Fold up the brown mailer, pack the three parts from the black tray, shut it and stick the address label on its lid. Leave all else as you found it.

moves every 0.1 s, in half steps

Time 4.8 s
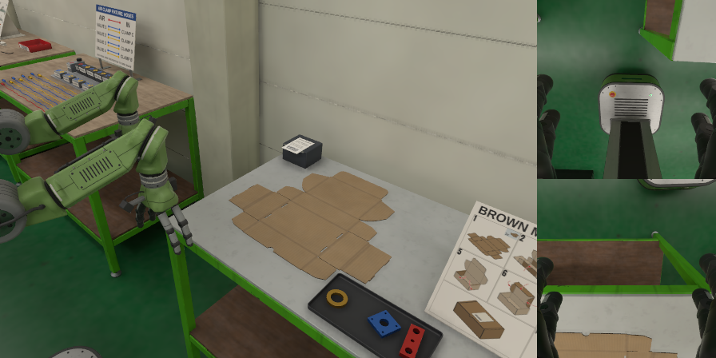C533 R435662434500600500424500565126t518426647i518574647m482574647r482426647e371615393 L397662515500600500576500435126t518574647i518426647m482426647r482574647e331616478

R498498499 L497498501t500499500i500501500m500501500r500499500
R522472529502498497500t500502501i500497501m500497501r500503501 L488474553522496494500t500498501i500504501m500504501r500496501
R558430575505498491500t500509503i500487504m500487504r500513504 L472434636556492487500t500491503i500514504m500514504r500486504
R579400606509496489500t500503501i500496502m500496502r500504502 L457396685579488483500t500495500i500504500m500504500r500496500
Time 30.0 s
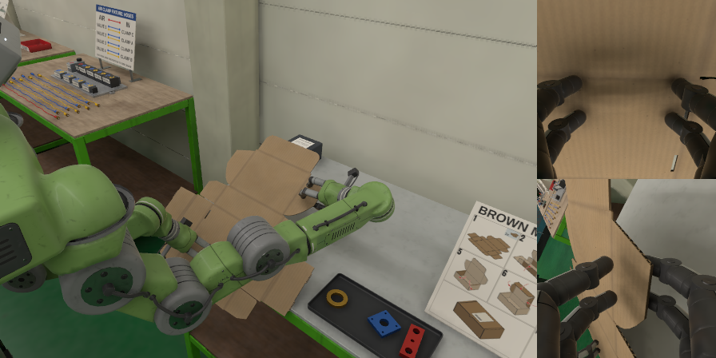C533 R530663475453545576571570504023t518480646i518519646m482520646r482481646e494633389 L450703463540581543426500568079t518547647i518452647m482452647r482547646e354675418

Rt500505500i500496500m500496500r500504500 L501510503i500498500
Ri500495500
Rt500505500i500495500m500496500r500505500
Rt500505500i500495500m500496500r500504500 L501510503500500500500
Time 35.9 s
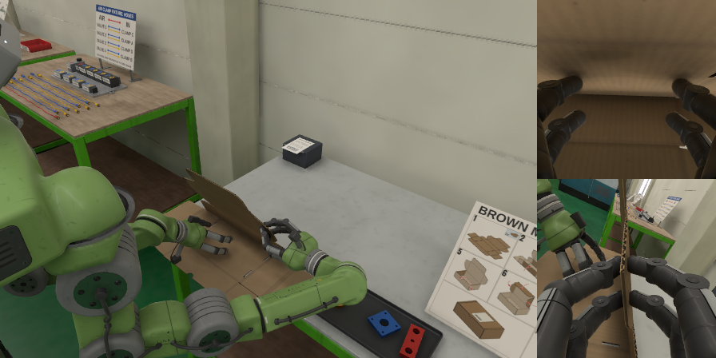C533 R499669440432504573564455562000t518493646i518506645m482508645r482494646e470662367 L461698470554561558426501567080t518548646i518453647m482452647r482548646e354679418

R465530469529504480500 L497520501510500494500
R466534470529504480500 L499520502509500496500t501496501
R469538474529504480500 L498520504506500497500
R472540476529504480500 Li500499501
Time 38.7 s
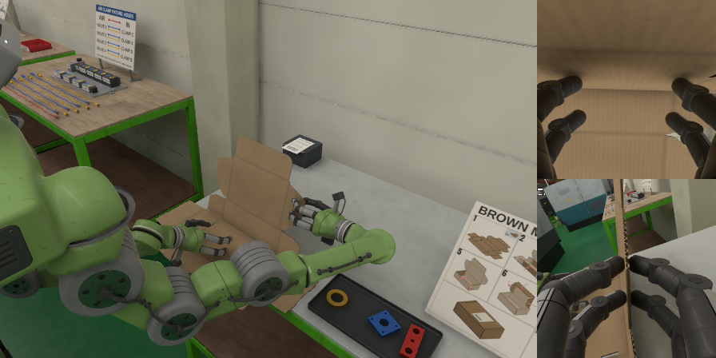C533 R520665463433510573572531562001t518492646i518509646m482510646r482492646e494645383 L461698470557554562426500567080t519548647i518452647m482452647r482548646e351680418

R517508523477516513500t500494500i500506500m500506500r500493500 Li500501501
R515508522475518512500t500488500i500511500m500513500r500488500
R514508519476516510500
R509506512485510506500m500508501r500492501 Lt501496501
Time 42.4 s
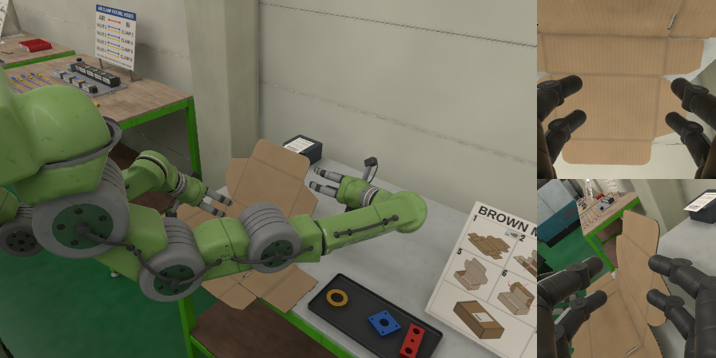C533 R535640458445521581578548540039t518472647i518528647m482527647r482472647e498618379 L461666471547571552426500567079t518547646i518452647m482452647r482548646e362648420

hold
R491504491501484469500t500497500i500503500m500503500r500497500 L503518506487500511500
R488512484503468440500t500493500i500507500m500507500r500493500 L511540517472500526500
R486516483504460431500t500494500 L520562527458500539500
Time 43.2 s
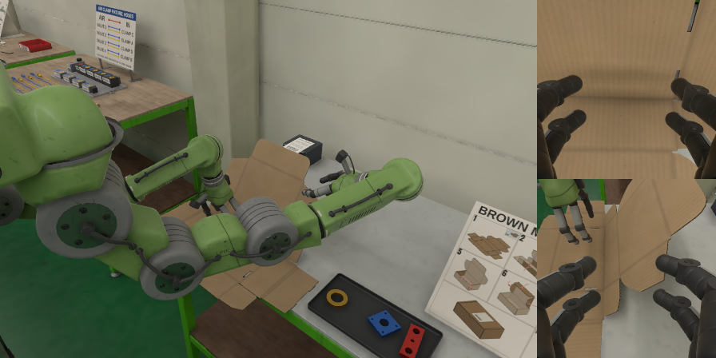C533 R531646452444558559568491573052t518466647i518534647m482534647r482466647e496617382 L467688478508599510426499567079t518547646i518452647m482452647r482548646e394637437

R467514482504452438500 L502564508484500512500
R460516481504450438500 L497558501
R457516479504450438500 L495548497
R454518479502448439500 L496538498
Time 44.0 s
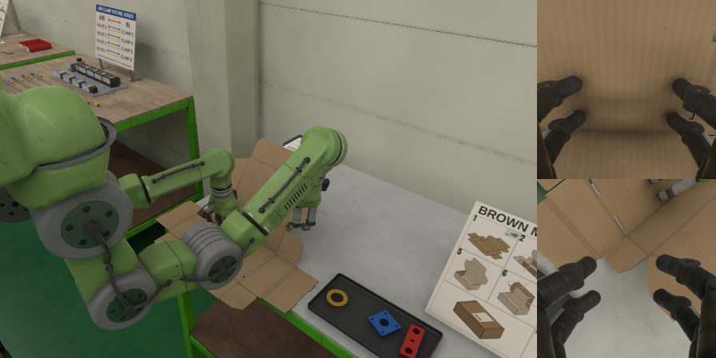C533 R514656442484594531474466590052t518466647i518534647m482534647r482466647e470633381 L468701479503600503426501568079t519548646i518453645m482452646r482548646e400638441

R439530482491446442500 Lr500499501
R430530482489448441500
R425532479488450443500
R432532479491464458500 Li500499503
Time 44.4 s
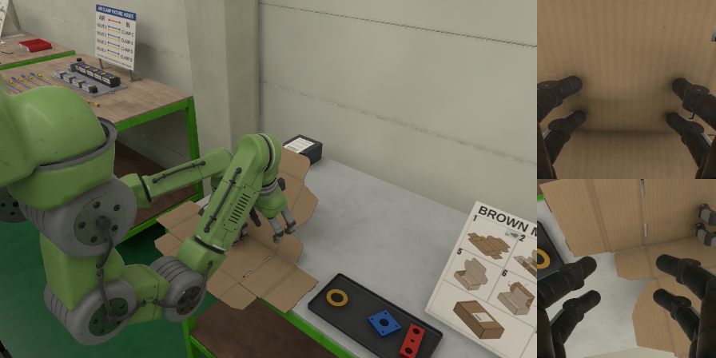C533 R500662437517596524432493573052t518466647i518534647m482534647r482466647e453650375 L468701479503600502427500568079t519548646i518453645m482452646r482548646e400638441

R447534480498484478500 Lt499500501
R449542477506496489500 Li500499503r500499501
R437552470512500491500 L496536500
R426558464513500489500
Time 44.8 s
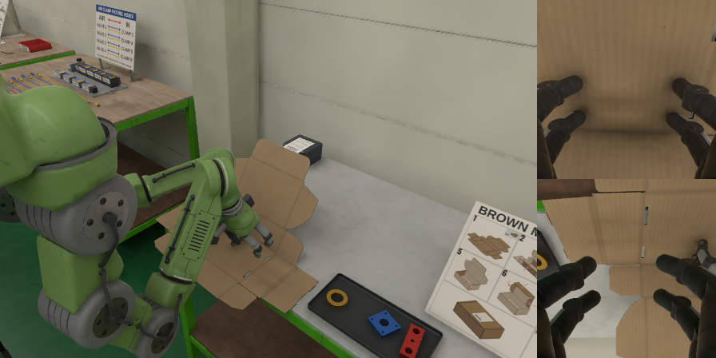C533 R489668432527592528426501568052t518466647i518534647m482534647r482466647e440661361 L468701479503600502427501568079t519548647i518453646m482452647r482548647e400638441

R426558464513500489500
R428558465516500488500 Li500498503
R428558465516500488500 Lt499500501i500497502
R430560470514500487500
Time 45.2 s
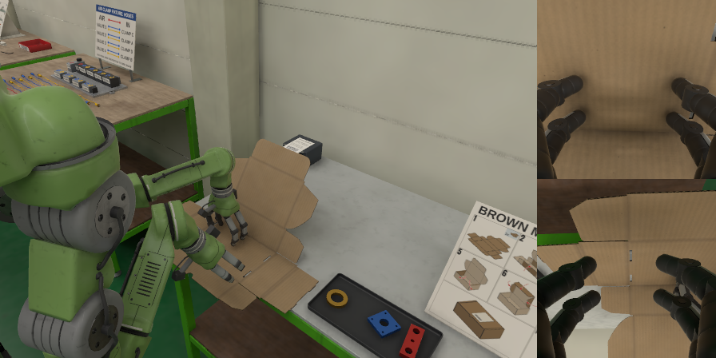C533 R473680423536585538427501568052t518466647i518534647m482534647r482466647e430662332 L468701479503600502427501568078t519548647i518453647m482452647r482548647e400638441

R432566483513500489500
R433572493512498491500 Lr500499500
R436576501511498492500
R444568506510500494500
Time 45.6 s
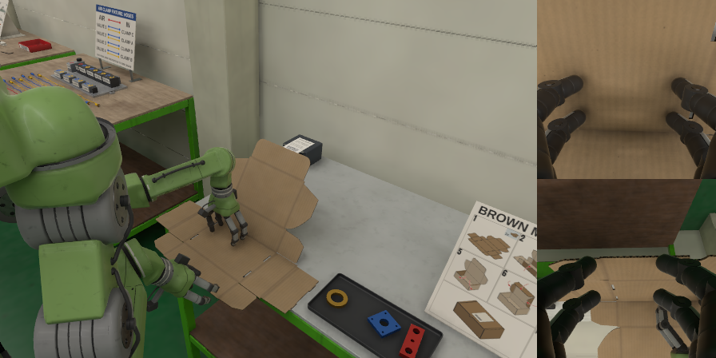C533 R456696420544577546427501568052t518466647i518534647m482534647r482466647e443657316 L468701479503600502426501568078t519547647i518453647m482452647r482548647e400638441

R457552508507500495500
R474532506504498497500 Li500496501
hold
Re504484497
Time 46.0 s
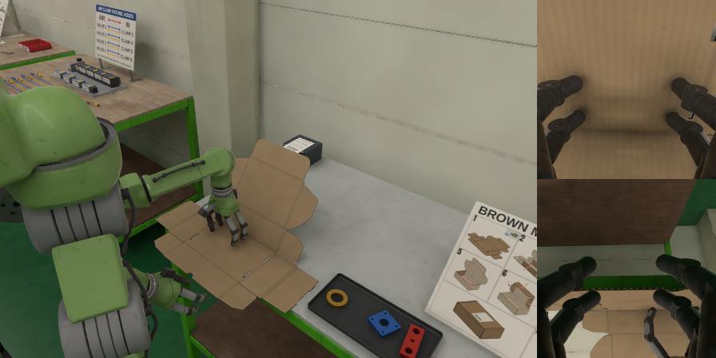C533 R449704420546574549426501568052t518466647i518534647m482534647r482466647e450657319 L468701479503600502426501568078t519547647i518453647m482452647r482548647e400638441

Lt499501500
Re503484499
R503502504500500500500 Li500496502
R502508505
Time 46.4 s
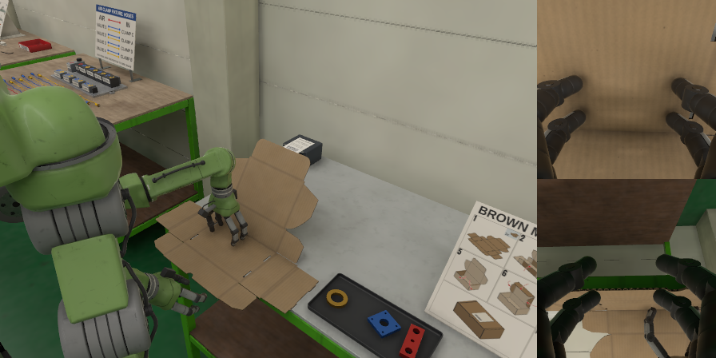C533 R449704420546574550426501567052t518466647i518534647m482534647r482466647e450657319 L468701479503600502426501568079t518547647i518453646m482452647r482548647e400638441

R503524511503500499500 Li500495502
R507538520504500497500 Lr500498500
R515544531504500497500
R522538539504500497500 Lt499501500
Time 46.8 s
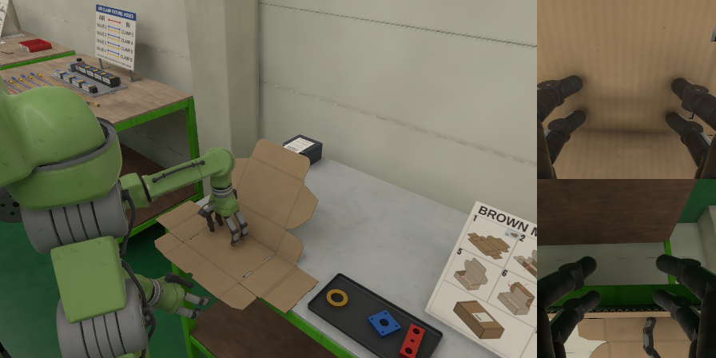C533 R450710424547572551426500568052t518466647i518534647m482534647r482466647e448658321 L468701479503600502426501568079t518547647i518453647m482452647r482548647e400638441

R531520540
R529498534
R517476519
R505462507 Li500495501
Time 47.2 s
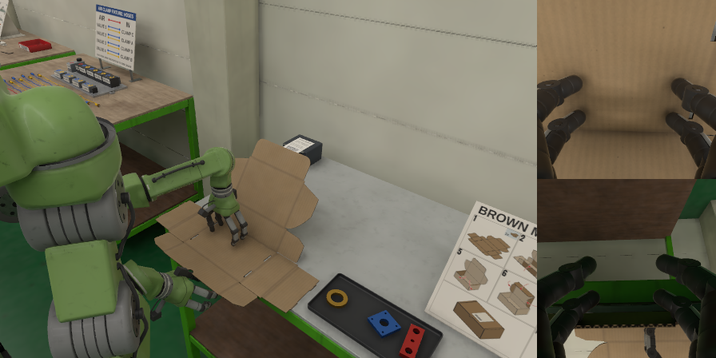C533 R455711429548571552427500568052t518466647i518534647m482534647r482465647e443660323 L468701480503600502426501567079t518547646i518453647m482452647r482547646e400638441

R503456506
R506452510499500502500
R513454514496500503500
R516456520494500503500 Li500495502
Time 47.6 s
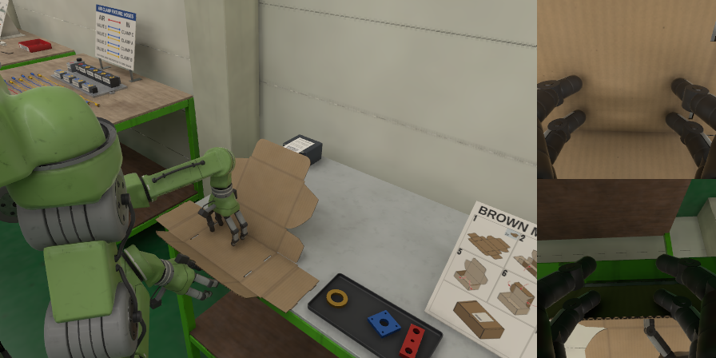C533 R457700431546572551427499568052t518466647i518534647m482534647r482466647e442660323 L468701480503600502426501567079t518547646i518453646m482452647r482547646e400638441

R521460525493500505500 Lt499502501r500499501
R523466529492500507500
R527472533492500507500 Li500494502
R530476537491500509500
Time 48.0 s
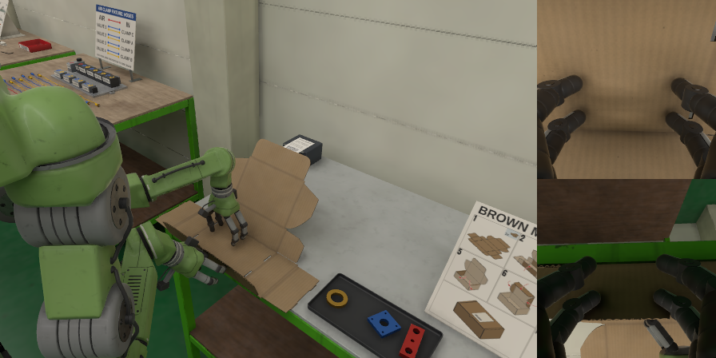C533 R460694435543577547426500567052t518466647i518534647m482534647r482466647e437662331 L468701480503600502426501567079t518547647i518453647m482452647r482547647e400638441

R533482539487502511500
R535490540485502515500 Li500494501r500499500
R536498543484502516500
R537506541481502517500
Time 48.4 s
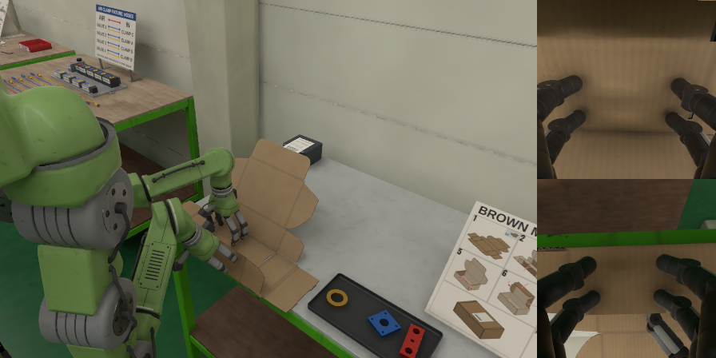C533 R467692443534586538426499568052t518466647i518534647m482534647r482466647e435665347 L468701480503600502426501567079t518547647i518453647m482452647r482547647e400638441

R535516540480500516500m500501500 Li500494501
R526516528486500513500 Lt499503500
R498502499501502498500
R474492472516502484500 Li500494501
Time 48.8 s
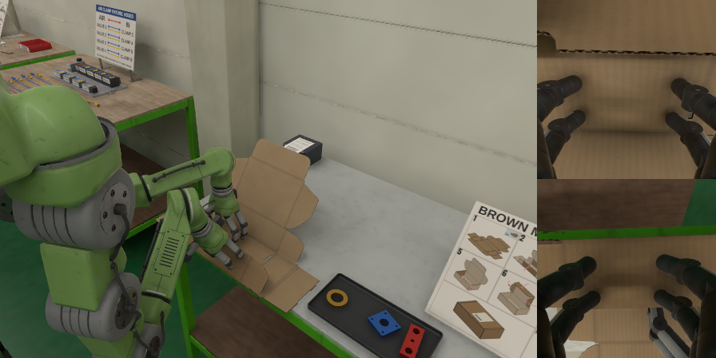C533 R469692445531589534427500568052t518466647i518534647m482534646r482466647e436665356 L468701480503600502426501567079t518547646i518452646m482452647r482547647e400638441

R463496459522500480500
R461506455521500482500
R461518458519500483500
R471516461513500489500t500496500i500503500m500504500r500497500
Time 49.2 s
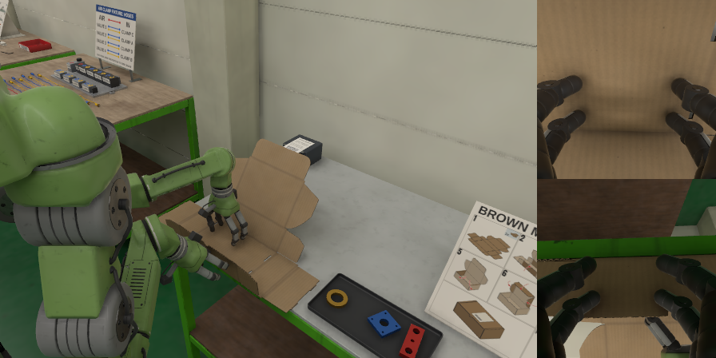C533 R461693436543578546427500568053t518466647i518535647m482535647r482465647e436663335 L468701480503600502426501567079t518547646i518453646m482452647r482547647e400638441

R495492468500500500500m500503500 Lr500500501
R520464468487500511500t500497500
R539440462478500520500 Lt499503501
R549434461477508526500 Li500493501
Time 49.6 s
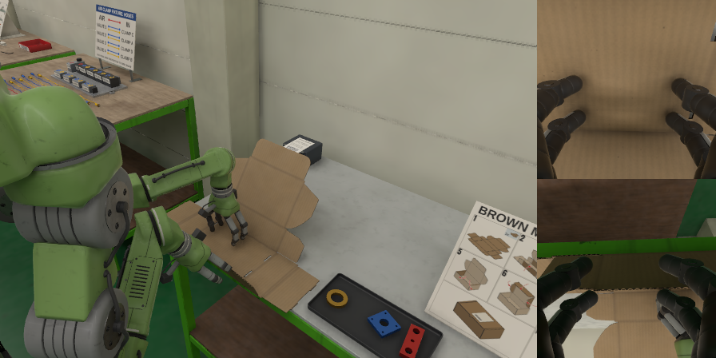C533 R464686428537584541427500568058t518462647i518537647m482538646r482463647e433662332 L468701480503600502426501567079t518547647i518453646m482452647r482548647e400638441

R549454472487534527500 Lr500499500
R546478487499558527500 Lr500500499
R546492496503570527500
R548496496503574527500
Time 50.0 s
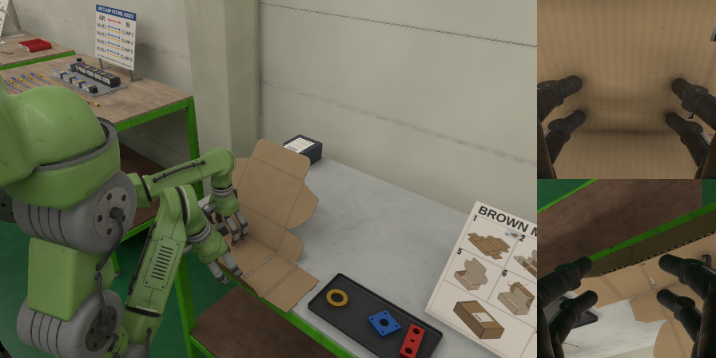C533 R475679423530592525463487592059t518462647i518537647m482538646r482463647e433662345 L468701480503600502426501567079t518547647i518453646m482452647r482547646e400638441

R549498497503574527500
R549498497503572527500
R549500497504572525500 Lr500500501
R549500497504572525500 Lt500504500i500493502
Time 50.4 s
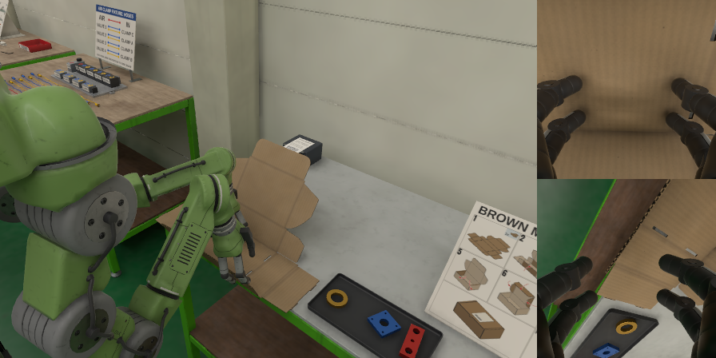C533 R485679421521597514519482596059t518462647i518537647m482538646r482463647e437658355 L468701480503600502426501567079t518547647i518453646m482452647r482548646e400638441

R549500497504572525500
R548498496505568523500
R539500496506556519500 Li500492501
R528500499504540514500 Li500492501
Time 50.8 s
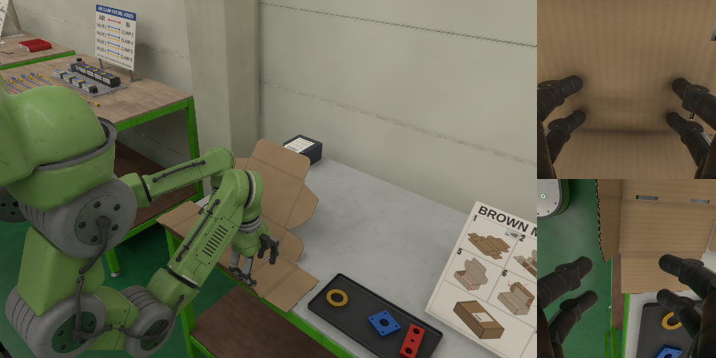C533 R493678419510599510563485576059t518462647i518537647m482538646r482463647e442652361 L468701480503600502426501568079t519548647i518453647m482452647r482548647e400638441

R515500501501520507500
hold
Lt499503500
Li500491501
Lr500499500
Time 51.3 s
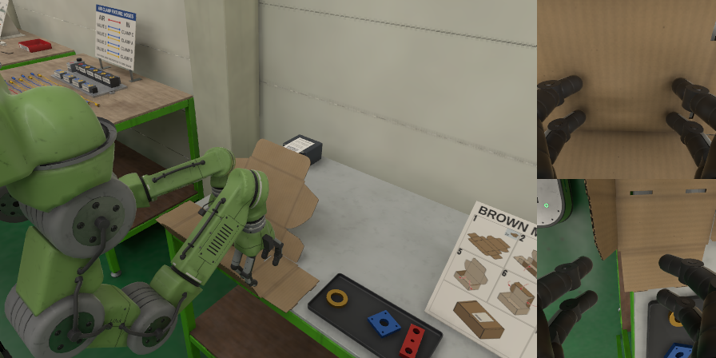C533 R494678419509599510567486573059t518462647i518537647m482538646r482463647e443650362 L468701480503600502426501568079t519548647i518453647m482452647r482548647e400638441

hold
R504504505
R508506507
R508506507
hold
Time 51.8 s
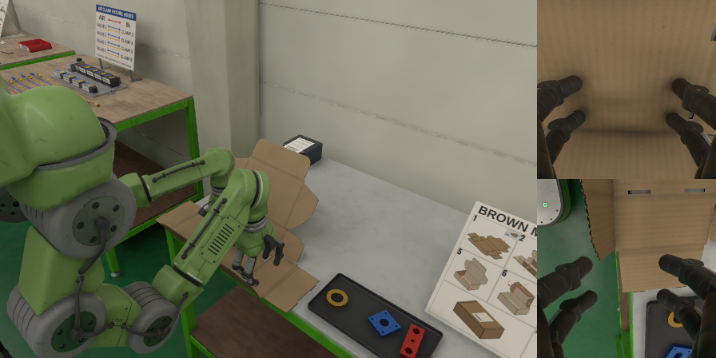C533 R495679420509599510567486573059t518462647i518537647m482538646r482463647e444650362 L468701480503600502426501567079t518547646i518453647m482452647r482548646e400638441

R503502504
hold
Li500491501
R502512505
R502528508
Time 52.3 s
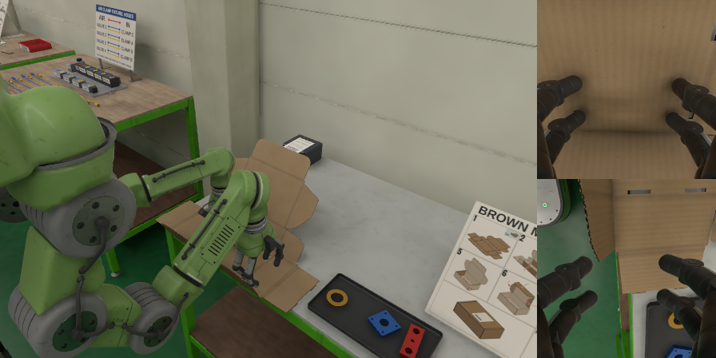C533 R495680420509599510567486573059t518462647i518537647m482538646r482463647e444651363 L468701480503600502426501567079t518547646i518453647m482452647r482548646e400638441

R504546509e490502490 Lt499504501e493516492
R505558512
R509564516
R514562524
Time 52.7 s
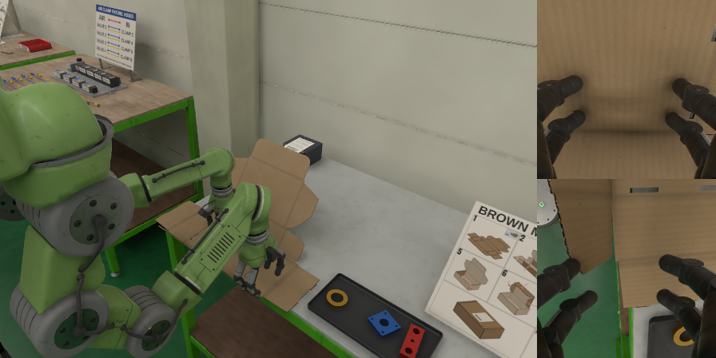C533 R496691421508599509566488574072t517449646i518537647m482538646r482463647e443652362 L468701480503600502426501567081t518549647i518453647m482452647r482547647e400638441

R524556543t501512501
R535528560t501516501 L495538497501502503500t500501500r500501500
R530506574t502521500 Lt500498500
R517498582506506497500t503523500 L492536493t500495500
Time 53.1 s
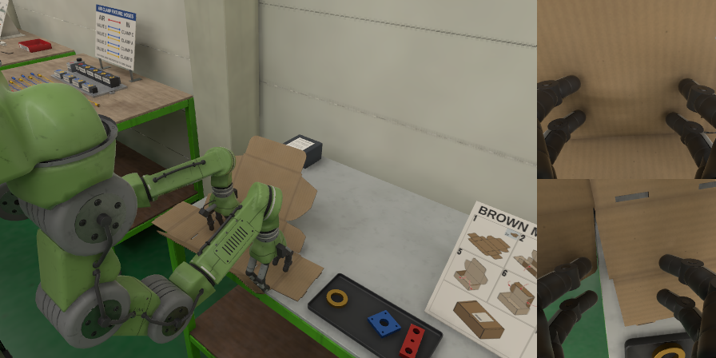C533 R502696433508599509566488574056t518465647i518537647m482538646r482463647e449653369 L469701480503600502426501567087t518553646i518451646m482452647r482547646e400638441

R497492571506502501500t501503500 Lt500492500i500504501m500505500r500495500
R481488563511500506500t500496500 Lt500489500i500512500m500511500r500490500
R467492552513500509500 Lt500489500i500513500m500511500r500490500
R452498542512498511500 Lm500507500r500492501
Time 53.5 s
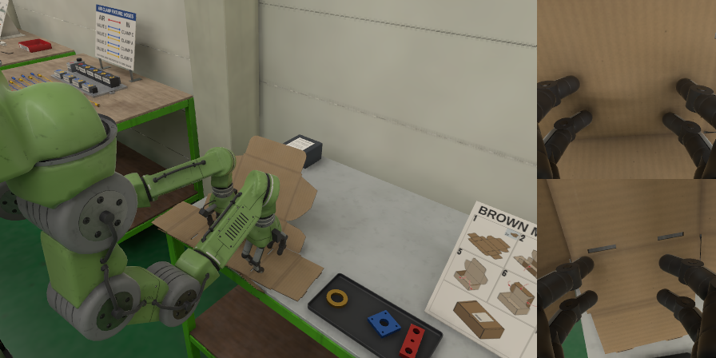C533 R496694446503599516567486573058t519463646i518537647m482538646r482463647e452651376 L469701480503600502426501567084t518551646i518451645m482459646r482543646e400638441

R447504526511498513500 Lt500491501i500510501m500501500r500496501
R450506511513498514500 Lt500493500i500507501m500499500r500499500
R457510499511498513500 Lt500495500i500505501m500497500r500500501
R461514492509498512500 Lm500496500r500501500
